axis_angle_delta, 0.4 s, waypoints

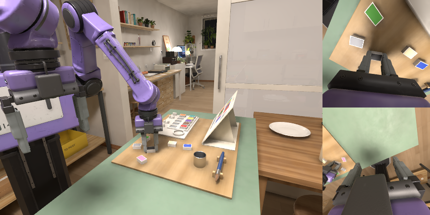R 489 -15 230, 0 0 -100, 0 -100 0, 94. L 417 287 28, 0 0 -100, 68 73 0, 31. Base. Camera 846 -93 371, -66 69 -31, 73 68 -5

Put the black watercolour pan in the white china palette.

right position: 0.0 0.0 0.0
left position: -0.6 2.2 3.2; rotation: 0.00 0.00 -1.00 3.4; gripper: 2.4
base: 0.0 0.0 0.0
